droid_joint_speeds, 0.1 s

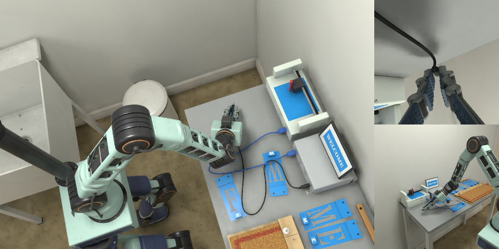R joints 0 35 -5 121 -87 -50 31, 535 170 59, 35 72 -61, -90 44 0, 11. Torso joints 306. Camera 420 -392 1301, -4 42 -91, 94 -30 -18

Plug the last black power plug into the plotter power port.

[-0.06, -0.12, 0.05, 0.24, 0.82, 0.29, -0.18, 1.00, 0.000]
